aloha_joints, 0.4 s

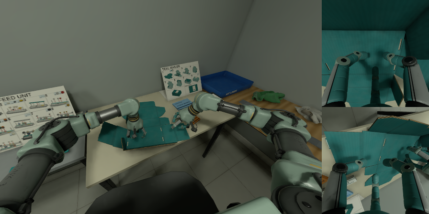R joints 64 58 -70 110 105 -74 6, 503 -222 898, 23 44 -87, 42 76 50, 43, tips 0 -30 146, 25 14 146, -25 15 146. L joints 76 11 -89 78 109 -103 34, 535 16 837, 0 1 -100, -42 91 1, 42, tips 0 29 147, 25 -15 147, -25 -14 147. Torso joints 367. Base. Camera 109 -24 1411, 74 -19 -65, -25 -97 0
[1.331, 0.198, -1.554, 1.358, 1.905, -1.804, 0.592, 0.29, 0.000, 0.029, 0.147, 0.025, -0.015, 0.147, -0.025, -0.014, 0.147, 1.111, 1.020, -1.224, 1.912, 1.826, -1.291, 0.104, 0.30, 0.000, -0.030, 0.146, 0.025, 0.014, 0.146, -0.025, 0.015, 0.146, 0.367, 0.000, 0.000, 0.000]

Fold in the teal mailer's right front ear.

[1.273, 0.190, -1.554, 1.317, 1.832, -1.759, 0.544, 0.29, 0.000, 0.029, 0.147, 0.025, -0.014, 0.147, -0.025, -0.014, 0.147, 0.936, 1.157, -1.139, 1.935, 1.877, -1.063, -0.220, 0.30, 0.000, -0.030, 0.146, 0.026, 0.014, 0.147, -0.025, 0.016, 0.146, 0.367, 0.000, 0.000, 0.000]
